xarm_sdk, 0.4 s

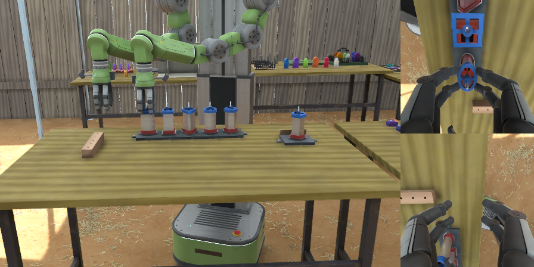R 454 -365 113, 0 0 -100, -94 -34 0, 56, tips 18 -36 147, 18 36 146, -18 36 146, -18 -35 146. L 470 -168 110, 0 0 -100, 95 32 0, 27, tips 18 22 146, 18 -22 146, -18 -21 146, -18 21 146. Base. Camera 1782 469 478, -91 -29 -31, -30 95 -2
right.set_servo_cartesian([454.0, -364.9, 113.0, -179.8, -0.3, -70.2])
right.set_gripper_position(375)
right.move_thumb(18.0, -35.6, 146.6)
right.move_index(18.4, 36.1, 146.5)
right.move_middle(-18.4, 35.6, 146.3)
right.move_ring(-18.4, -34.9, 146.2)
left.set_servo_cartesian([470.3, -168.5, 110.0, 180.0, 0.2, 108.4])
left.set_gripper_position(185)
left.move_thumb(18.1, 21.7, 145.9)
left.move_index(18.4, -21.7, 145.8)
left.move_middle(-18.4, -20.6, 145.9)
left.move_ring(-18.4, 20.7, 145.8)
base.move(0.0, 0.0, 0.0)

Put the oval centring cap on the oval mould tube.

right.set_gripper_position(376)
right.move_thumb(18.0, -35.8, 146.6)
right.move_index(18.4, 35.8, 146.5)
right.move_middle(-18.4, 35.4, 146.3)
right.move_ring(-18.4, -35.3, 146.2)
left.set_servo_cartesian([470.4, -169.3, 111.1, 180.0, 0.2, 108.4])
left.set_gripper_position(231)
left.move_thumb(18.2, 24.7, 146.3)
left.move_index(18.4, -25.6, 146.4)
left.move_middle(-18.4, -24.1, 146.5)
left.move_ring(-18.4, 24.6, 146.4)
base.move(-0.1, 0.0, 0.0)
